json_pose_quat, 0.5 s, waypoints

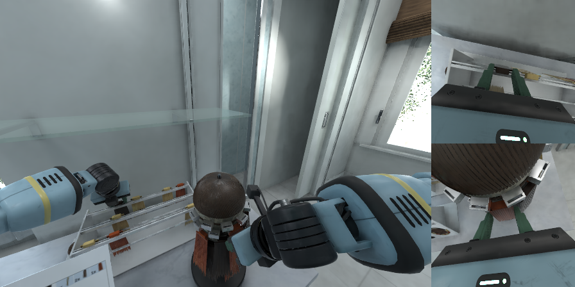R 469 -86 236, 55 25 -80, 42 -91 1, 46. L 723 364 160, 46 20 -87, 40 -92 0, 38. Base. Camera 212 -7 597, 94 -7 -34, -7 -100 0
{"right": {"position": [0.469, -0.086, 0.236], "rotation": [0.066, -0.926, -0.206, -0.309], "gripper": 0.046}, "left": {"position": [0.723, 0.364, 0.160], "rotation": [0.054, -0.946, -0.197, -0.253], "gripper": 0.038}, "base": [0.000, 0.000, 0.000]}

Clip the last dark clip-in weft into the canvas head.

{"right": {"position": [0.469, -0.086, 0.228], "gripper": 0.034}, "left": {"position": [0.723, 0.364, 0.161], "gripper": 0.015}}
